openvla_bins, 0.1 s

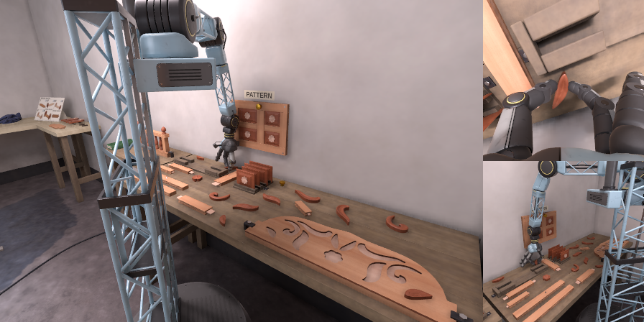R -79 30 1548, -5 94 34, -45 -33 83, 17, tips 0 -23 176, 30 116 165, 0 17 178, -30 118 163. Camera 584, -2 -94 -35

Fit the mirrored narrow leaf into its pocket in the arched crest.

128 111 121 128 128 128 4 128 128 128 128 128 128 128 128 128 128 126 129
